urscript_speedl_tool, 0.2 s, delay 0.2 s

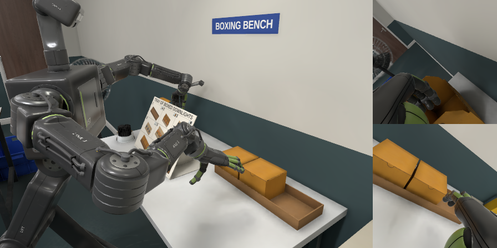R 83 470 717, 7 100 5, 93 -8 35, 96, tips 15 -37 106, 21 130 107, 4 130 108, -12 131 104, -30 123 86. L -43 445 1475, -5 99 12, 34 13 -93, 30, tips 15 -24 124, 21 -69 125, 4 -70 125, -12 -70 122, -28 -72 109. Base. Camera 613, -1 36 93, 100 3 0

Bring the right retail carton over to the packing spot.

speedl(in_tool([0.000, 0.000, 0.000, 0.00, 0.00, 0.00]), a=5) # right
rq_move(0) # right
set_thumb([0.000, 0.000, 0.000]) # right
set_index([0.000, 0.000, 0.000]) # right
set_middle([0.000, 0.000, 0.000]) # right
set_ring([0.000, 0.000, 0.000]) # right
set_little([0.000, 0.000, 0.000]) # right
speedl(in_tool([0.004, 0.013, 0.128, 0.03, 0.04, -0.01]), a=5) # left
rq_move(174) # left
set_thumb([0.000, 0.000, 0.000]) # left
set_index([0.000, 0.000, 0.000]) # left
set_middle([0.000, 0.000, 0.000]) # left
set_ring([0.000, 0.000, 0.000]) # left
set_little([0.000, 0.000, 0.000]) # left
set_base([0.000, 0.000, 0.00])
